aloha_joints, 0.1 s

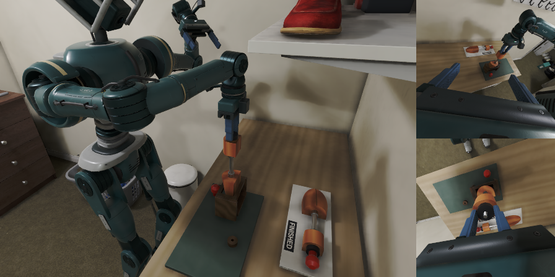R joints 97 10 -87 81 -84 95 -109, 473 11 313, 1 0 -100, 0 100 0, 35. L joints 2 72 73 144 -61 96 32, 257 285 509, 72 -41 -56, -44 -89 10, 110. Torso joints 480. Base. Camera 698 -606 686, -38 77 -51, 90 43 -3
[0.028, 1.250, 1.274, 2.506, -1.065, 1.672, 0.566, 1.00, 1.689, 0.181, -1.521, 1.416, -1.473, 1.655, -1.904, 0.32, 0.480, 0.000, 0.000, 0.000]

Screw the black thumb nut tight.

[0.028, 1.249, 1.274, 2.506, -1.065, 1.673, 0.566, 1.00, 1.695, 0.184, -1.529, 1.417, -1.463, 1.645, -1.452, 0.29, 0.480, 0.000, 0.000, 0.000]
